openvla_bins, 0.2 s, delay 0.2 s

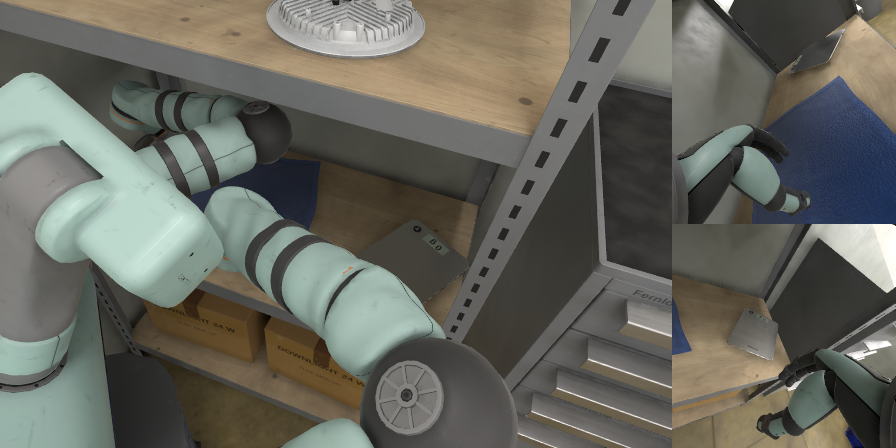R -48 91 649, -18 60 78, 95 -9 29, 48, tips 13 8 105, 18 69 106, 3 70 105. L -278 -106 952, -7 65 75, -95 19 -25, 49, tips 13 -8 105, 18 -69 106, 3 -70 105. Camera 752, 6 -67 -74

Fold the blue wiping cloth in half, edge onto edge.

125 125 136 134 131 154 92 128 130 128 128 122 128 128 121 128 157 117 145 130 137 137 91 128 125 128 128 134 128 128 135 128
